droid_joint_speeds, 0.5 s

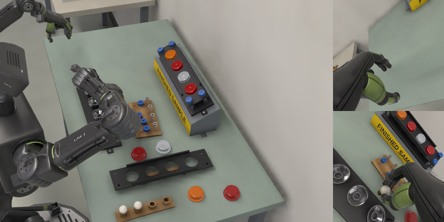R joints 127 21 -101 121 84 -77 95, 389 1 105, 0 -1 -100, 99 12 0, 17, tips 14 31 124, 24 63 125, 6 63 125, -10 43 56, -22 42 51. L joints 120 97 -87 110 91 -86 10, 370 475 133, 1 1 -100, -100 4 -1, 62, tips 15 -8 124, 24 -85 125, 7 -85 125, -10 -40 66, -21 -39 60. Torso joints 301. Base. Camera -95 -1113 1261, 40 60 -70, 86 -51 5

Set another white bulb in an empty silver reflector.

[-0.11, -0.43, 0.14, -0.35, -0.01, 0.24, -0.42, 0.98, 0.000, 0.000, 0.000, 0.000, 0.000, 0.000, 0.000, 0.000, 0.000, 0.000, 0.000, 0.000, 0.000, 0.000, 0.000, 0.00, 0.00, 0.00, 0.00, 0.00, 0.00, 0.00, 0.35, 0.000, 0.000, 0.000, 0.000, 0.000, 0.000, 0.000, 0.000, 0.000, 0.000, 0.000, 0.000, 0.000, 0.000, 0.000, 0.000, 0.000, 0.000, 0.000]
